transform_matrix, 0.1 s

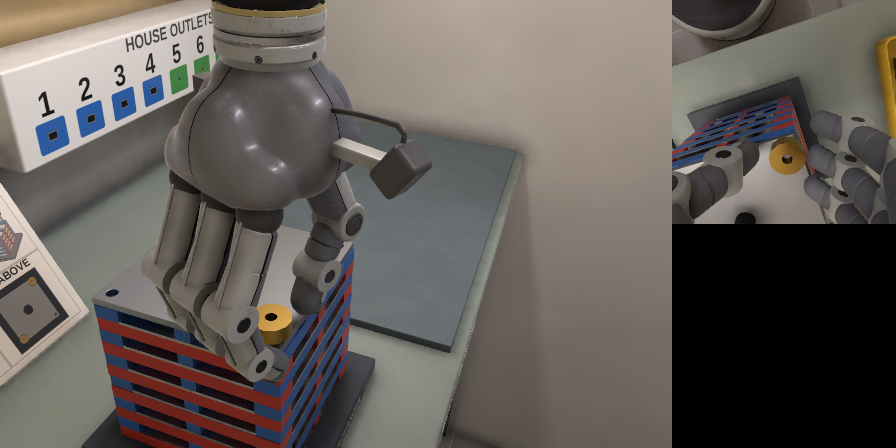R 478 288 203, 0 0 -100, 13 99 0, 39, tips 0 -33 176, 30 30 178, 0 30 178, -30 30 178. Base. Camera 270 530 462, 47 -72 -51, -82 -57 4
matrix: -0.992 0.129 0.001 0.478 0.129 0.992 0.001 0.288 -0.001 0.001 -1.000 0.203; gripper: 0.039; thumb: 0.000 -0.033 0.176; index: 0.030 0.030 0.178; middle: 0.000 0.030 0.178; ring: -0.030 0.030 0.178
base: 0.000 0.000 0.000

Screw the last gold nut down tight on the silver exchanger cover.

matrix: -0.950 -0.311 0.000 0.479 -0.311 0.950 0.001 0.287 0.000 0.001 -1.000 0.202; middle: 0.000 0.029 0.178
